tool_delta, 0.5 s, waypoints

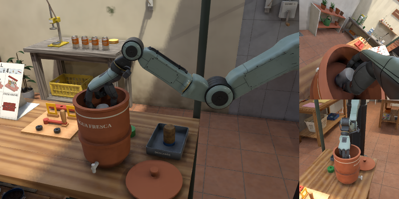R -185 455 824, 0 100 -1, -100 0 5, 44, tips 18 23 149, 31 87 150, 7 87 149, -13 52 68. Camera 681, -1 45 89, 100 1 0

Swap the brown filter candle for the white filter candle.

R501500500500499592485t503521496i499490498m500490497r500500500
